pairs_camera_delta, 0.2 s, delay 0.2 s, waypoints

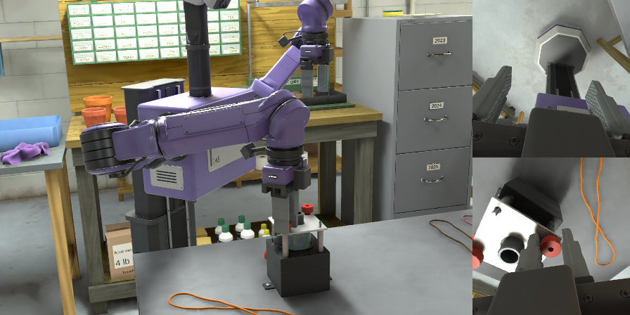R 95 126 1058, 4 96 27, -52 25 -82, 27. L 216 -183 1519, 4 96 26, -51 24 -83, 94. Base. Camera 550, -4 -96 -26

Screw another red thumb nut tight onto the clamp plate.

R: position x=+11 y=+1 z=-1 rotation rx=-0.4 ry=+0.6 rz=+0.2 grip=-1 | L: position x=+0 y=+0 z=-1 rotation rx=+0.1 ry=+0.0 rz=+0.0 | base forward=+0 left=+0 turn_left=-0.1
